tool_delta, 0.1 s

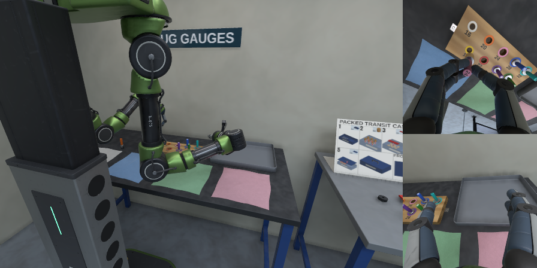R 120 397 926, 19 37 91, 98 0 -20, 126, tips 0 -75 146, 12 74 147, -12 74 147. L -272 413 1130, -3 100 -1, 97 3 23, 3, tips 0 10 145, 12 -9 146, -12 -11 146. Base. Camera 577, 0 38 93, 100 -1 0

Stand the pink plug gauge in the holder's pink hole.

R500500500500500500500i500500500 L501560498500500508497t500492497i500506498m500510496 B500500500
